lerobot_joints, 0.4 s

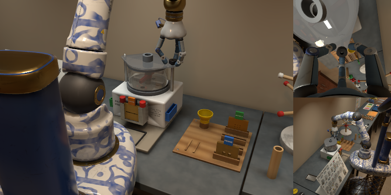R joints 12 20 -11 99 5 61 48, 478 -160 261, 0 1 -100, 29 -96 -1, 37, tips 0 -26 146, 23 13 147, -23 13 147. Torso joints 572. Base. Camera -509 -299 654, 85 21 -48, 23 -97 -2
{"j1.pos": 12.2, "j2.pos": 19.9, "j3.pos": -11.1, "j4.pos": 99.2, "j5.pos": 4.7, "j6.pos": 61.4, "j7.pos": 48.1, "grip.pos": 26, "thumb_x.pos": 0.0, "thumb_y.pos": -25.8, "thumb_z.pos": 146.3, "index_x.pos": 23.0, "index_y.pos": 13.4, "index_z.pos": 146.8, "middle_x.pos": -23.4, "middle_y.pos": 13.2, "middle_z.pos": 147.0, "t1.pos": 571.6, "forward.pos": 0.0, "left.pos": 0.0, "turn_left.pos": 0.0}

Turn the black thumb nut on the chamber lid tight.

{"j1.pos": 19.0, "j2.pos": 19.6, "j3.pos": -2.4, "j4.pos": 99.2, "j5.pos": 1.0, "j6.pos": 61.4, "j7.pos": -0.7, "grip.pos": 26, "thumb_x.pos": 0.0, "thumb_y.pos": -25.4, "thumb_z.pos": 146.2, "index_x.pos": 23.1, "index_y.pos": 13.5, "index_z.pos": 146.8, "middle_x.pos": -23.5, "middle_y.pos": 13.3, "middle_z.pos": 146.9, "t1.pos": 571.6, "forward.pos": 0.1, "left.pos": 0.0, "turn_left.pos": 0.0}
